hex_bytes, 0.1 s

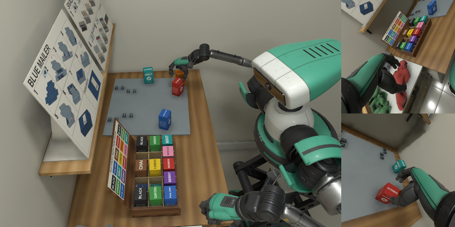R 31 902 1274, -13 99 8, -85 -16 50, 55, tips 15 12 125, 24 82 125, 6 82 126, -10 40 66, -21 39 60. L 137 783 410, 0 100 0, 85 0 -53, 60, tips 15 -9 125, 24 -84 126, 6 -84 125, -10 -40 66, -21 -39 59. Base. Camera 1026, -1 68 74, 100 1 0

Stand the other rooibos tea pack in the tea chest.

8017F982E8008008006E6800800800800800800800800800800800800800800800800800800800800800601800800800800800800800800800800800800800800800800800800
